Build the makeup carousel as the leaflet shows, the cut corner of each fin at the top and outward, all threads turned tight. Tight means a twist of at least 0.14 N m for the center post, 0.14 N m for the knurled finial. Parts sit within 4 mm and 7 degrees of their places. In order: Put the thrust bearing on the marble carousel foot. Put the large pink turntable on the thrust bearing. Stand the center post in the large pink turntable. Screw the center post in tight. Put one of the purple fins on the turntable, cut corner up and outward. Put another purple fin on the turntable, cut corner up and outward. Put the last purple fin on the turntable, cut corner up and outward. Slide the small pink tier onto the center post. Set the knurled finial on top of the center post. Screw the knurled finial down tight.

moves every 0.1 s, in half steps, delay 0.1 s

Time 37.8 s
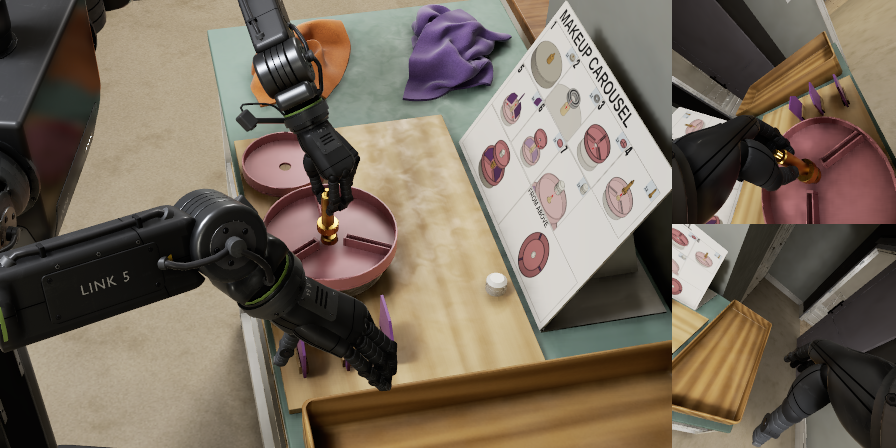C545 R500705411500600500600500493081t513490603i518589604m503590605r489590602l476588586e409658378 L497768533503600496433505574010t513472604i520448605m505451605r491464547l482465543e452697615

L498492501501488502500m500504499
L499494498501480502500
L499496498502476503500e512500492
L497496499501478502500
L497498499501484502500
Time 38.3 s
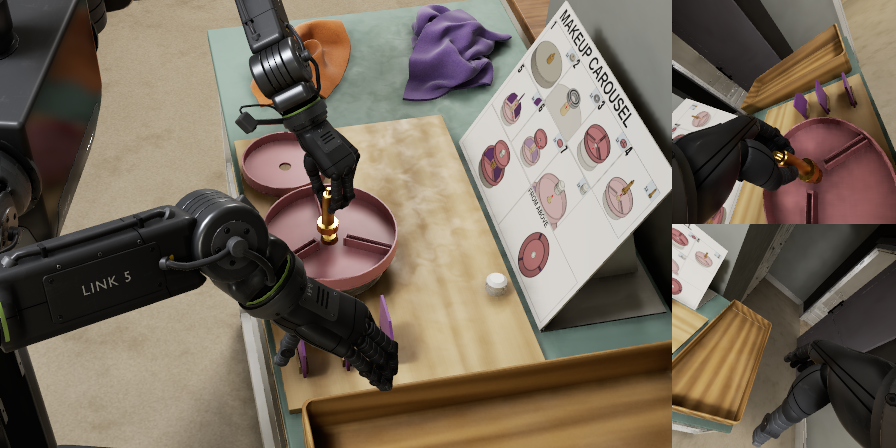C545 R500705411500600500600500493081t513490603i518589604m503590605r489590602l476588586e409657378 L497768533502600497425503566010t513472604i521448605m505451606r491464547l482465543e453698615

hold
hold
hold
hold
L498494504502500496500
L498490504506500494500
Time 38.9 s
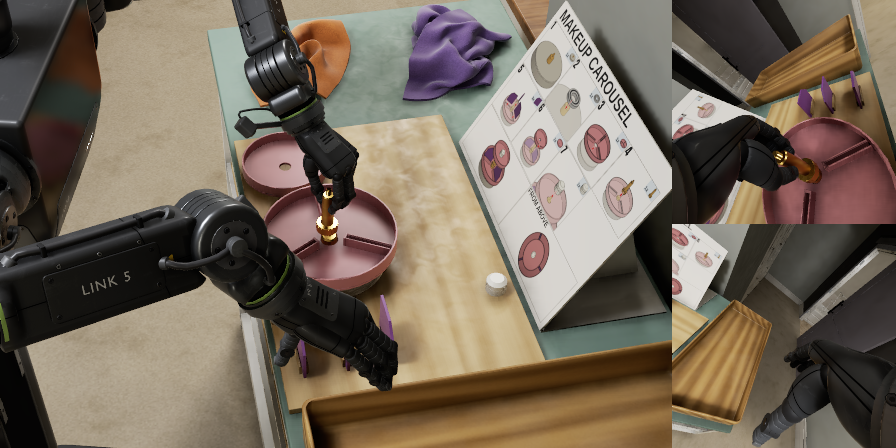C545 R500706411500600500600500493081t513490603i518589604m503590605r489590602l476588586e409657378 L497767533502600498421503562010t513472604i521448605m505451606r491464547l482465543e453698614

hold
Lt502489497m499505498
hold
hold
L497502499499506498500
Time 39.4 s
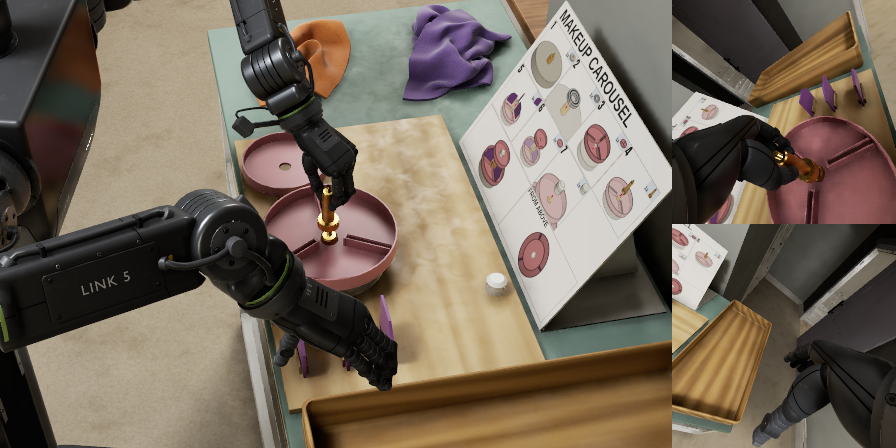C545 R500705411500600500600500493081t513490603i518589604m503590605r489590602l476588586e409657378 L497767533504600500421503562010t513473604i521448605m505451606r491464547l482465543e453698615

L496506498501512497500
L497510499501516497500
L497510499499520498500
L498510501500520500500
L497508502500518500500
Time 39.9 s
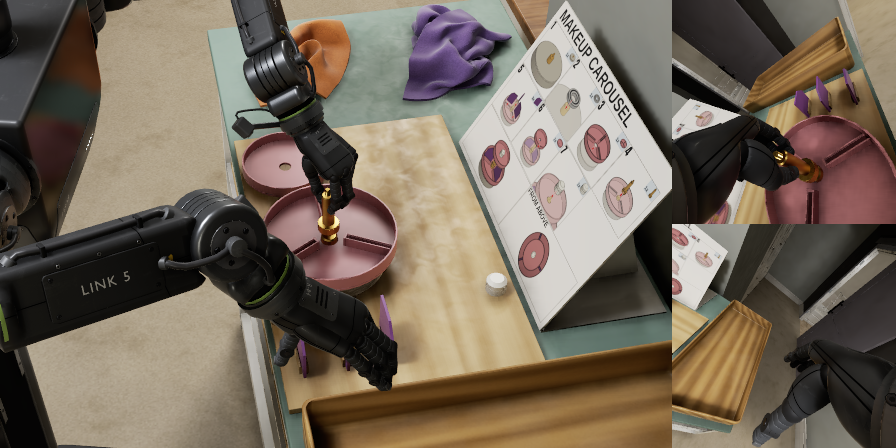C545 R500705411500600500600500493081t513490603i518589604m503590605r489590602l476588586e409657378 L497768533505600499428504569010t513473604i521448605m504451606r491464547l482465543e453698615

L498504501500512500500
L498502501
hold
hold
L498498501502512506500
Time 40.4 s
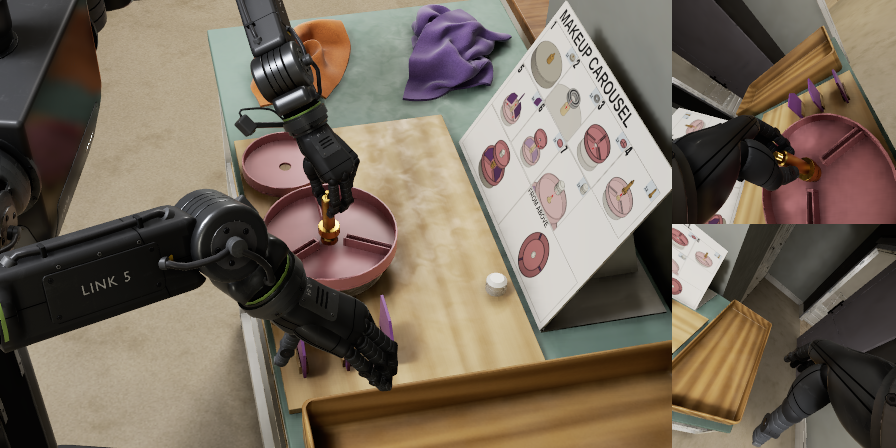C545 R500706411500600500600500493081t513490603i518589604m503590605r489590602l476588586e409657378 L497769533505600499433504574010t514473604i521448605m504451606r491464547l482465543e453697615

L498498501504528510500
Re501498502 L496498500504552510500t501491497i498510497m500506497e520470487
L496498500503574505500e519478485
L497498502501590502500e519508485
L497498502498604501500t500491497
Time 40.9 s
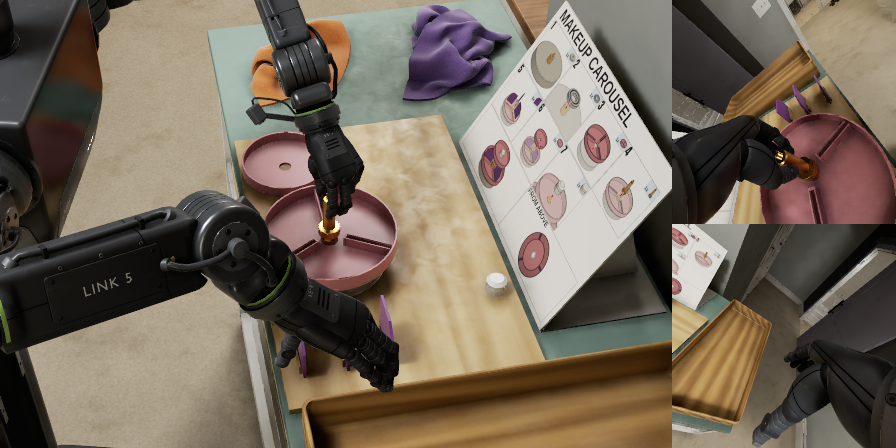C545 R500706411499600500600501493081t513490603i518589604m503590605r489590602l476588586e409657378 L497770533500600501461499592010t514471604i520446606m504450606r491464547l482465543e457693612

L494498502497614502500
L494498502497620502500
L494498502497620502500
L492498503498620501500e563516436
L492498503498620501500e567500426
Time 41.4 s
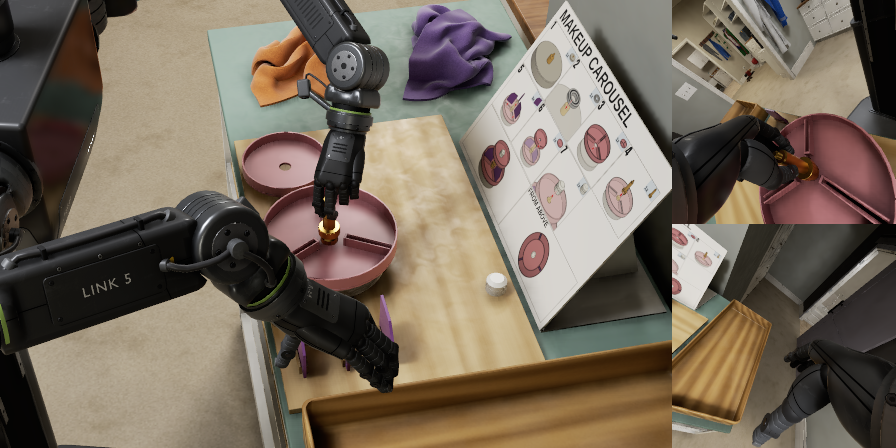C545 R500706411500600500600500493081t513490603i518589604m503590605r489590602l476588586e409658378 L498770532500600500543500590010t513471604i521447606m504450606r491464547l482465543e467700603

L492498503500620500500e571474414
Re503498501 L493498504501620502500e571450400
L493498504503620501500e568434388
L494496506503598501500e548440408
L495496508503560501500t502488497i499506498m501504498e527468442
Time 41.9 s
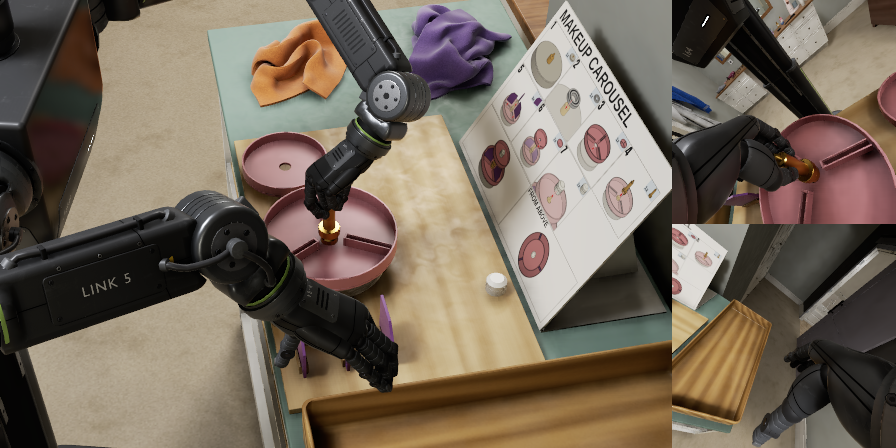C545 R500706411500600500600500493081t513490603i518589604m503590605r489590602l476588586e409657378 L497770532500600499597500523010t512473604i520450605m504451606r491464547l482465543e481690584

Le512490474
hold
hold
Lt503487496
L497500507t502493498i499502499m500502499
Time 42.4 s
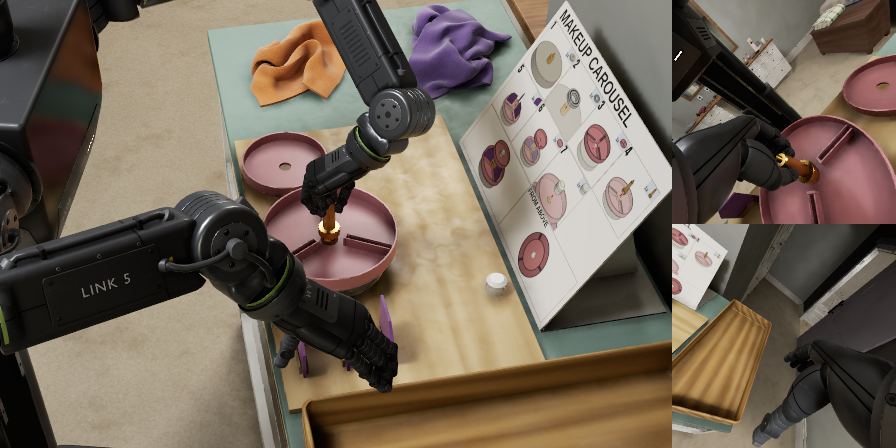C545 R500706411500600500600500493081t513490603i518589604m503590605r489590602l476588586e409657378 L497769532500600500600500505011t512474605i520450605m505451606r491464547l482465543e482689581

Lt501500500i500499500m500501500
Lt500501500m500499500
Lt500502500i500499500m500498500
L499498506t500502500i500498500m500498500
L498494501t501502500i500497500m500498500
L499494498500474500500t501504499i500494500m500493499r500500502l500501503
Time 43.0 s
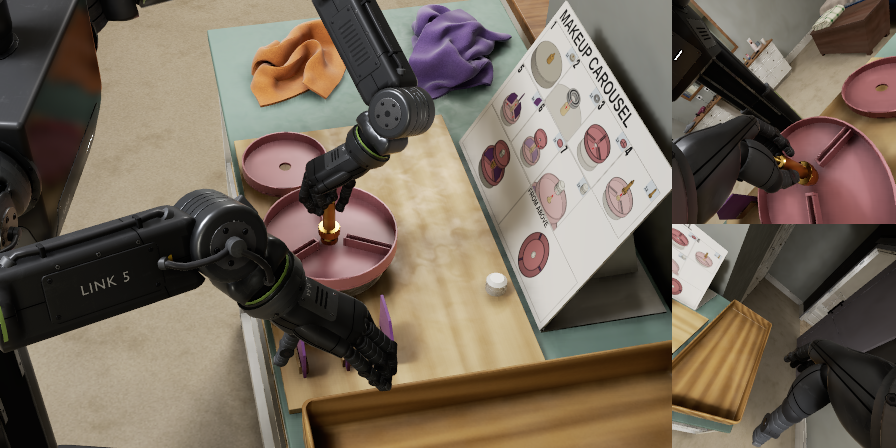C545 R500705411500600500600500493081t513490603i518589604m503590605r489590602l476588586e409657378 L497769533500600500600500505017t512477605i520448605m505447606r491464547l482465543e482689581

L499494498500430500500t501503500m501493499r500501503e479496542
L498498501500390500500m501495499r500502506l501502505
L498498504500370500500t501500500m500499500l500501503e442522599
L496500505500362500500t500499500m500501500r500500503l500500502
L498498504499360498500r500500502l500500501
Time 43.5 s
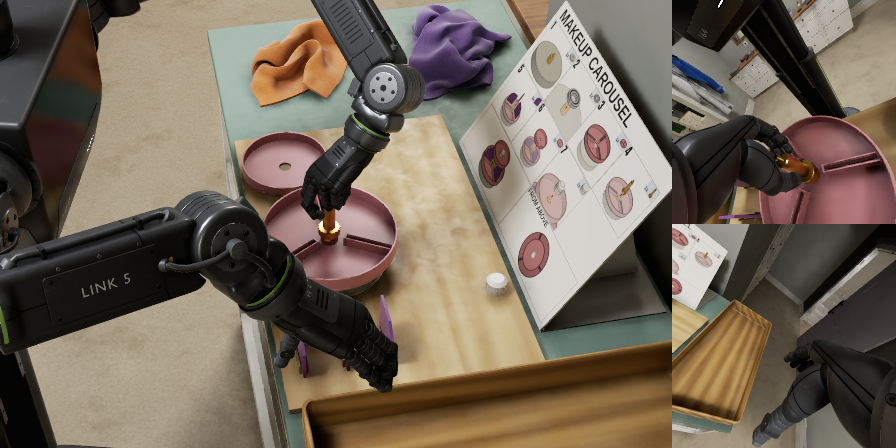C545 R500706411500600500600500493081t513490603i518589604m503590605r489590602l476588586e409658378 L497769532500600502570499571025t513480605i520443605m505442605r491466553l481466548e473691596

L498498501497364499500l500500501e423508587
L498498501497368499500r500500502e428510572
L498498501497374499500l500500501e438504556
L497496499497384499500l501500501e450508541
L495496496496396498500e459520533
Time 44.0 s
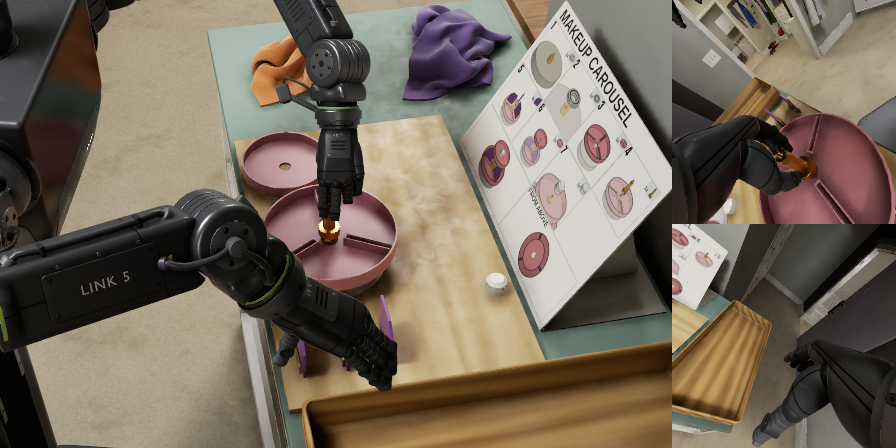C545 R500705411500600500600500493081t513490603i518589604m503590605r489590602l476588586e409657378 L497769533499600502472498596024t513479605i520442605m505442605r491466555l482467549e459691610

L495496496498398497500
L496498498498392497500
L499496498498382497500l500501501
L502496499500372496500
L502494496498370494500e550544459
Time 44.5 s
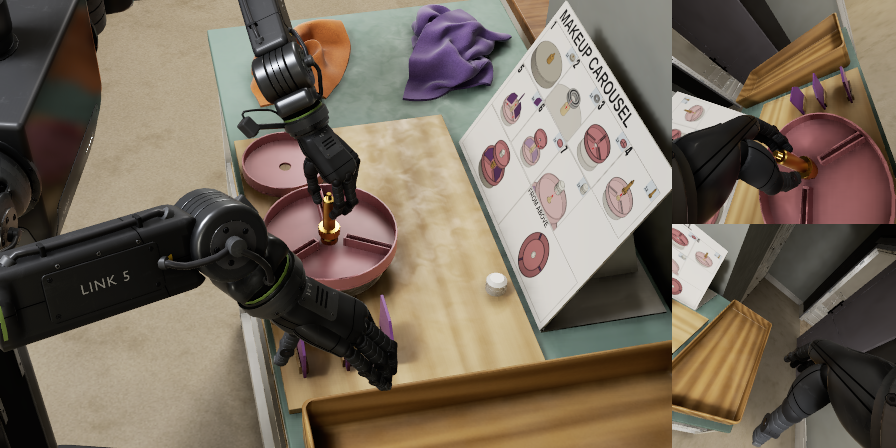C545 R500705411500600500600500493081t513490603i518589604m503590605r489590602l476588586e409658378 L497769533498600501409497542024t513479605i520442605m505442605r491466555l482467550e456701613

L501494497498386494500
L498496494500406496500e576490433
Re502500499 L496500493500420500500e596416405
L496500498503414501500e614350356
L500498507506392501500e605328315
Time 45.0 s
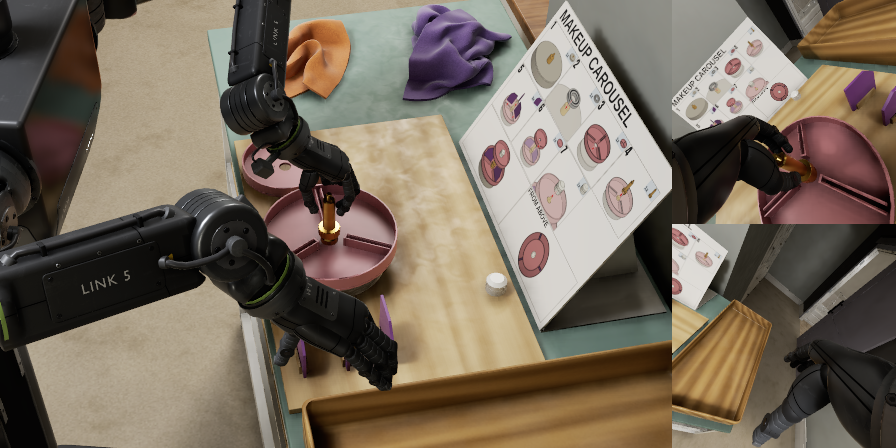C545 R500705411500600500600500493081t513490603i518589604m503590605r489590602l476588586e409657378 L496769531498600497402498480024t513479605i520442605m505442605r491466555l482467550e473693596

L503496512507374500500e577354304
L504492510507362500500e546394319
L500492504506386498500t500494500i500504501m500505500e522430360
L498494504504428500500e508458412
Li500505500m500505500e500474448
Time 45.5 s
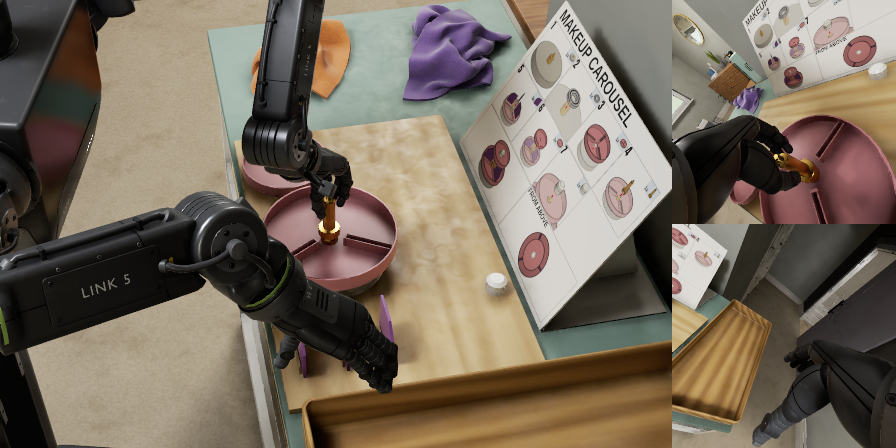C545 R500706410500600500600500493081t513490603i518589604m503590605r489590602l476588586e409657378 L497769532500600499450499413017t513475605i520445606m505446605r491466555l482467550e483671563

L498498504t500494500i500507500m500505500
Lt500499500i500507500m500505500e499488479
Lt500499499i500506500m500505500
Lt500497499i499502499m500501500
Lt501487497i498506498m500504498l500500499
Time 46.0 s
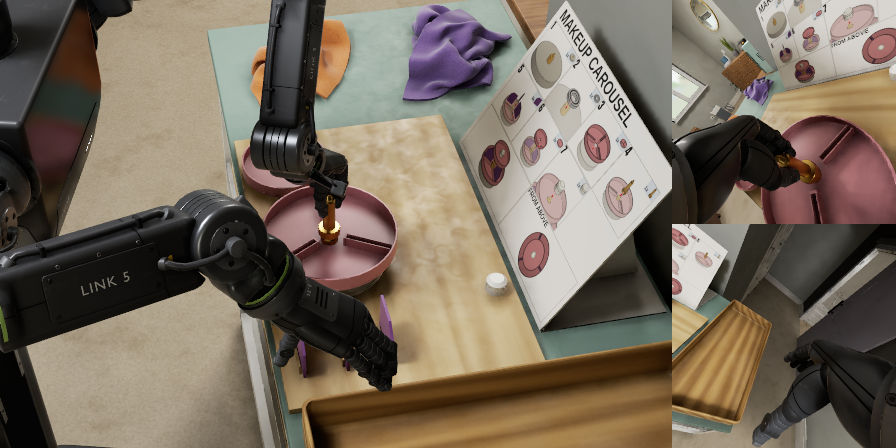C545 R500706411500600500600500493081t513490603i518589604m503590605r489590602l476588586e409657378 L497769532499600500454500411013t512475605i521450606m505450606r491466555l482467550e483668559

L498500501500526500500t502479493i498509496m500507496r500500497l501500498
L498500504499570498500t503474490i498513495m499510494
L498500504499610498500t503476491m499510495l501499498e487494561
L498498504500630500500r500500498l501500498e478518611
L498498501500636500500m500509496r500500498e465542657
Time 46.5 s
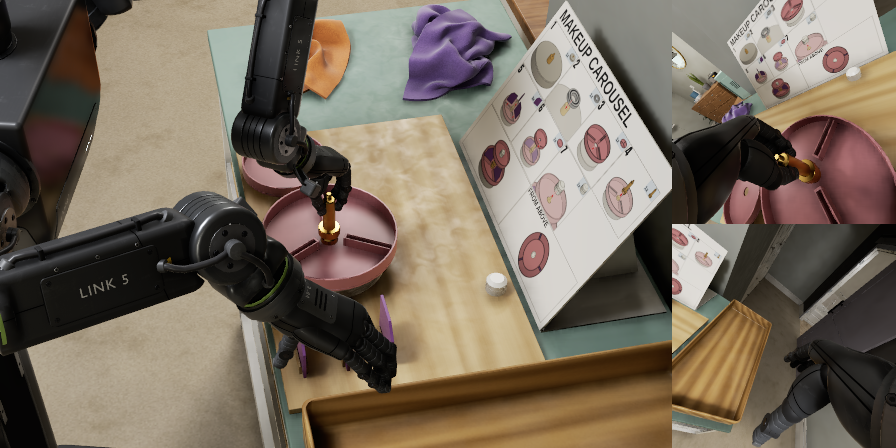C545 R500706410500600500600500493081t513490603i518589604m503590605r489590602l476588586e409657378 L497769532499600500415500447009t513473605i522451606m505451605r491466552l483467547e481668568

L498498501497638499500r500500498l500500498e442556677
L497498502497638499500e420560676
L497498502498640497500r500500498l500500498e410552652
L497498502498630497500e418540614
L497498502499614498500e439526575
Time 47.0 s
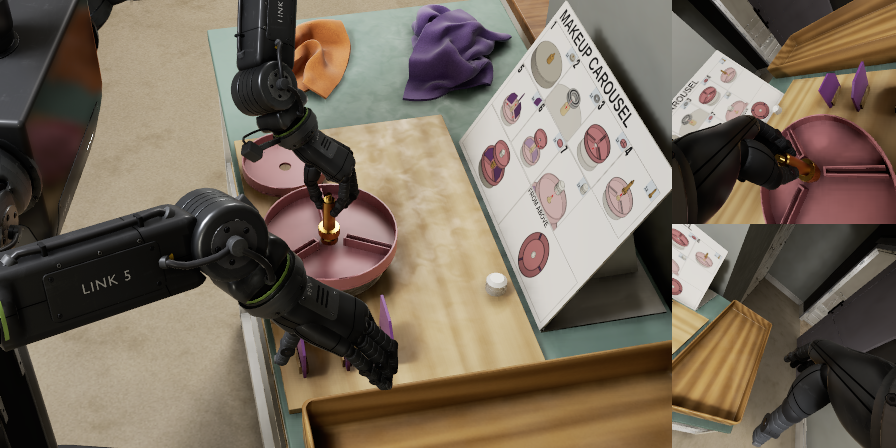C545 R500705411500600500600500493081t513490603i518589604m503590605r489590602l476588586e409657378 L497769532499600501411498546009t513472605i522450606m505451605r492466550l482467545e467678601

L495498503497598499500i496513495r500499498l500499499e460514542
L497498502497588499500e480506520
L497498502496576500500e493500507
L497498502497566499500t502479491i496515494m500512494r500499499l500499499e503502498
L498498501497560499500e502520503
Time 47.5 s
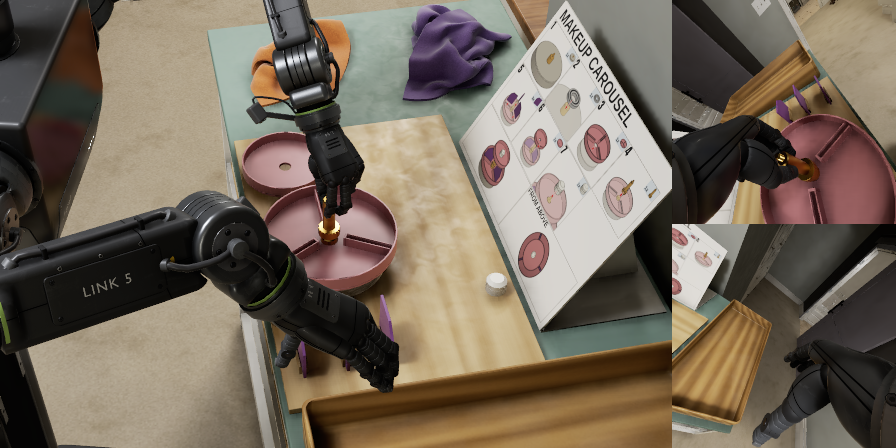C545 R500706411500600500600500493081t513490603i518589604m503590605r489590602l476588586e409658378 L497769532499600501457499590009t513471605i521449606m505450606r492465548l482466544e462680606

L497498499499560498500
L496498500500578500500e496582517
L495498503498604501500
L495498503497626502500
L495498503497636502500t502479492m498511495r500499499e561538442
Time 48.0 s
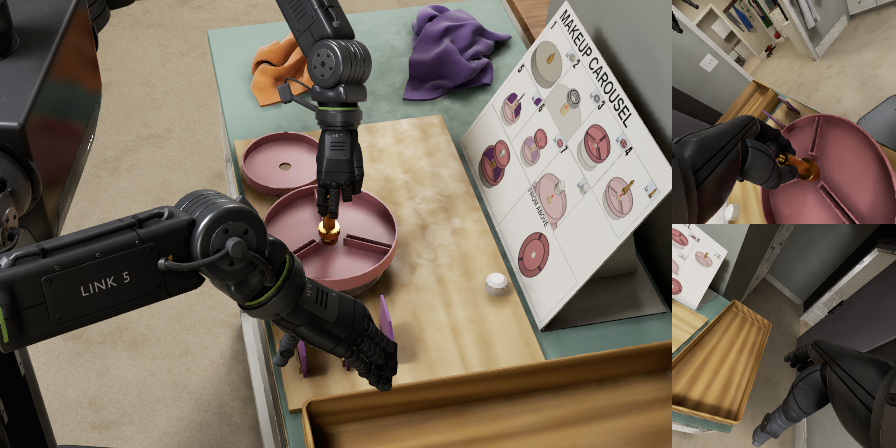C545 R500706411500600500600500493081t513490603i518589604m503590605r489590602l476588586e409658378 L498769532500600502521498598010t512471604i521449606m506449606r492465547l482465543e464693606

L495498503497640502500m498513494e573516420
L495498503498640501500e575502409
L497498502498638501500e574480393
L497498502500636500500e569460385
L497496502501604502500t505478491i497513495e549452405
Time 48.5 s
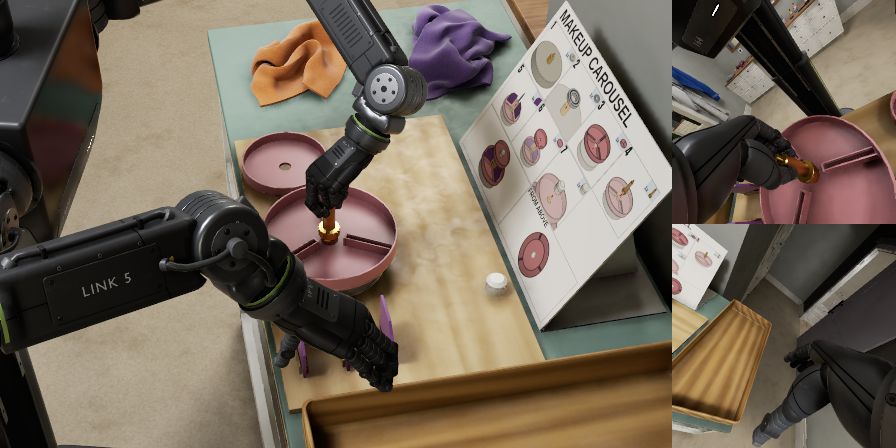C545 R500706411500600500600500493081t513490603i518589604m503590605r489590602l476588586e409657378 L497769532500600499595500531009t512472605i521451606m504451605r492464547l482465543e479692587

L498496504503560501500
hold
hold
Lt502478492m501510495
Lt501480492i497512495m501509495
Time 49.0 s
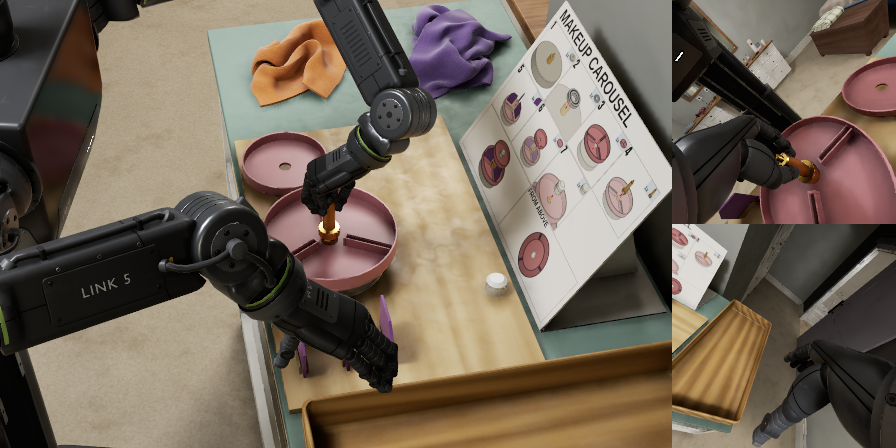C545 R500706411500600500600500493081t513490603i518589604m503590605r489590602l476588586e409657378 L497769532499600500600501505009t514472605i521451606m504451605r492464547l482465543e482688580

Lt501491497i499505498m501504498
L496498505t501500500i500499500m499500500
Lt500501500m499499500
Lt500501500i500498500m499498500
Lt501501500i500498500m500498500
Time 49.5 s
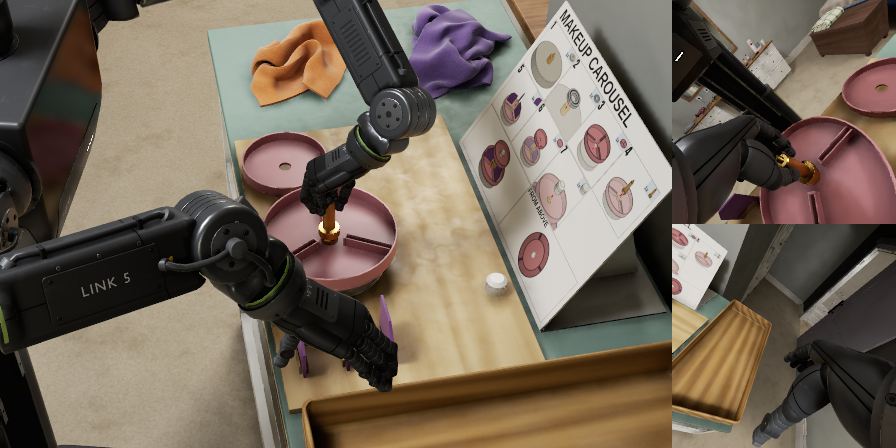C545 R500706411500600500600500493081t513490603i518589604m503590605r489590602l476588586e409657378 L497769532499600501600500505013t513475605i521449606m503449606r492464547l482465543e482688580

L498500501499496498500t501503500i500496500m500496500
L498500501499464498500t500506499i499493499m501492499r500501504l500500502
L498500501500420500500t500504499m501494499r500501503l500501503e476506551
L498500501500384500500t499502500i499496500m501497500r500502506l501502505
L498500504500368500500i500499500r500500503l500501503e440526600
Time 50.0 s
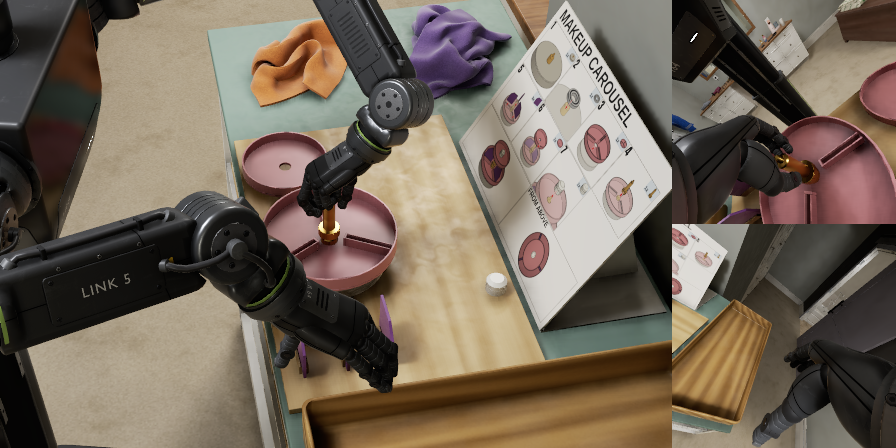C545 R500706411500600500600500493081t513490603i518589604m503590605r489590602l476588586e409657378 L497769532500600501587499550026t513480605i520442605m504442605r492465551l482467547e479688587

L498498504499362498500t499499500m501500500r499500503l500500503
L498498504497360499500m501500500r500500502l500500502
L498496501497364499500e423506584
L498498501497368499500e430508568
L497496499499376498500r500500501l500500501e442504551
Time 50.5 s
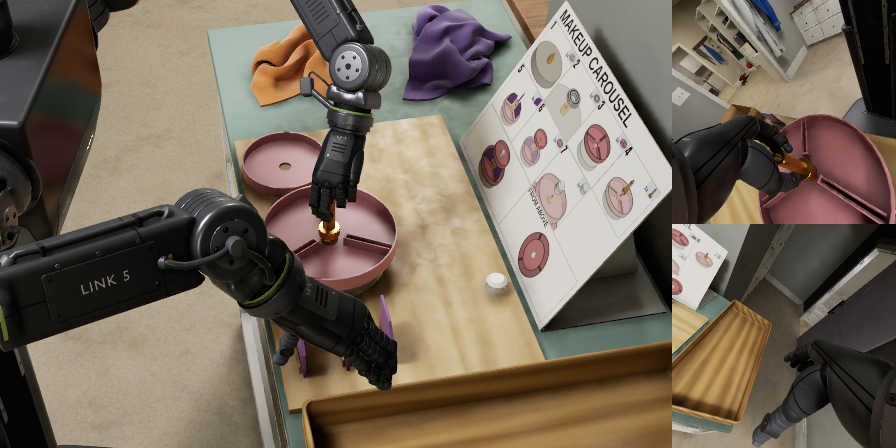C545 R500705411500600500600500493081t513490603i518589604m503590605r489590602l476588586e409657378 L497769533499600502512498599024t512479604i520442605m505442605r492465554l482467549e463691607

L496496498496388498500e452506540
Re503498501 L497494495496396498500e462520529
L495496496496396498500r500501501
L498496497498388497500
L501496497498380497500
